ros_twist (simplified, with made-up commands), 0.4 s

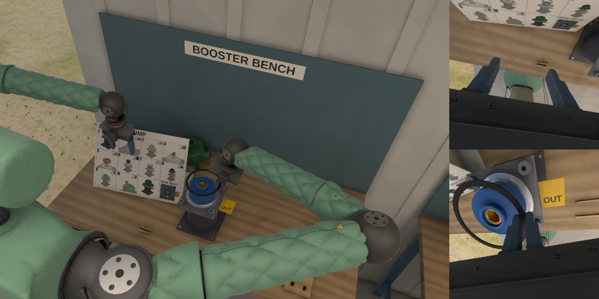R 635 -245 997, 0 25 -97, -1 -97 -25, 8. L 618 144 1062, 0 0 -100, -1 -100 0, 72. Base. Camera -151 -510 1997, 68 22 -70, 34 -94 4

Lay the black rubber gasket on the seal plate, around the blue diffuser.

right_twist: {linear: {x: 0.000, y: 0.001, z: -0.010}, angular: {x: 0.00, y: 0.00, z: 0.00}}
right_gripper: {position: 0.000}
left_twist: {linear: {x: -0.001, y: -0.001, z: 0.001}, angular: {x: 0.00, y: 0.00, z: 0.00}}
left_gripper: {position: 0.072}
cmd_vel: {linear: {x: 0.000, y: 0.000}, angular: {z: 0.002}}
